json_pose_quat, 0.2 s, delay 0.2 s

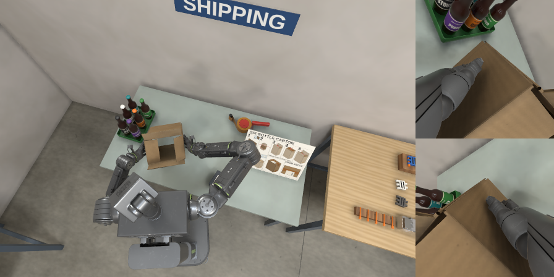R 483 -47 1040, 9 96 -25, 65 -25 -72, 25, tips 47 87 63, 22 120 79, 4 130 85, -15 122 82, -33 103 71. L 465 96 1042, 33 -91 -25, -57 -40 72, 26, tips 46 -87 63, 23 -122 80, 4 -129 86, -15 -121 82, -34 -103 71. Base. Camera -77 -204 2370, 40 -2 -91, -4 -100 0
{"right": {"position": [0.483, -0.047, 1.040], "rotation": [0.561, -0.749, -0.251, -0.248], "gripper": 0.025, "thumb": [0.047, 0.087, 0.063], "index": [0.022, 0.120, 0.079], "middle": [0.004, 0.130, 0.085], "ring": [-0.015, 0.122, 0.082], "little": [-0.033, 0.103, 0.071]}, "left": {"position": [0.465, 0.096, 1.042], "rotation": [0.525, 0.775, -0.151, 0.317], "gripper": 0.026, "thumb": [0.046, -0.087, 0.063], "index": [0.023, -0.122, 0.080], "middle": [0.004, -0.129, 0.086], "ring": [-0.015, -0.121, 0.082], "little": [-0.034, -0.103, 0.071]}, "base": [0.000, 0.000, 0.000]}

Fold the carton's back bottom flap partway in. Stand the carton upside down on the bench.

{"right": {"position": [0.483, -0.045, 1.041], "rotation": [0.567, -0.744, -0.252, -0.246], "gripper": 0.010, "index": [0.023, 0.120, 0.082], "middle": [0.004, 0.123, 0.092], "ring": [-0.014, 0.121, 0.083]}, "left": {"position": [0.466, 0.093, 1.042], "rotation": [0.532, 0.770, -0.152, 0.317], "gripper": 0.023, "middle": [0.005, -0.123, 0.092], "ring": [-0.015, -0.118, 0.085], "little": [-0.033, -0.104, 0.071]}, "base": [-0.001, -0.012, 0.047]}
